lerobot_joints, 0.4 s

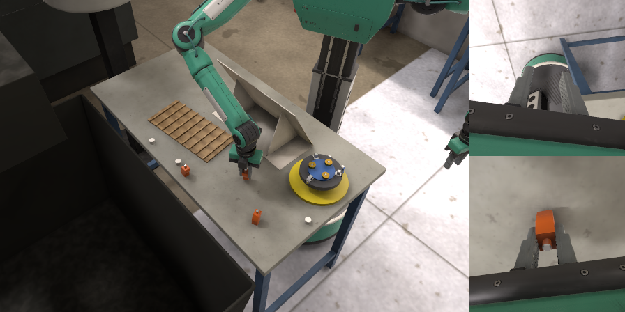R joints 64 28 -106 84 -113 61 57, 544 -133 906, 0 1 -100, -14 99 1, 21. L joints -4 99 -52 121 62 -39 -90, 270 516 1006, 0 0 -100, 75 -66 0, 35. Torso joints 908. Base. Camera 1337 211 2023, -58 -29 -76, -44 90 -1
{"right_j1.pos": 63.6, "right_j2.pos": 28.0, "right_j3.pos": -105.9, "right_j4.pos": 84.2, "right_j5.pos": -113.0, "right_j6.pos": 60.5, "right_j7.pos": 57.4, "right_grip.pos": 19, "left_j1.pos": -4.4, "left_j2.pos": 98.6, "left_j3.pos": -51.7, "left_j4.pos": 121.0, "left_j5.pos": 61.6, "left_j6.pos": -38.7, "left_j7.pos": -90.1, "left_grip.pos": 32, "t1.pos": 907.6, "forward.pos": 0.0, "left.pos": 0.0, "turn_left.pos": 0.0}

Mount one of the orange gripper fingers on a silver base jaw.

{"right_j1.pos": 68.8, "right_j2.pos": 26.1, "right_j3.pos": -106.0, "right_j4.pos": 93.5, "right_j5.pos": -112.4, "right_j6.pos": 66.7, "right_j7.pos": 61.2, "right_grip.pos": 0, "left_j1.pos": -4.4, "left_j2.pos": 98.7, "left_j3.pos": -51.7, "left_j4.pos": 121.0, "left_j5.pos": 61.7, "left_j6.pos": -38.6, "left_j7.pos": -90.2, "left_grip.pos": 32, "t1.pos": 907.2, "forward.pos": 0.0, "left.pos": -0.1, "turn_left.pos": 0.0}
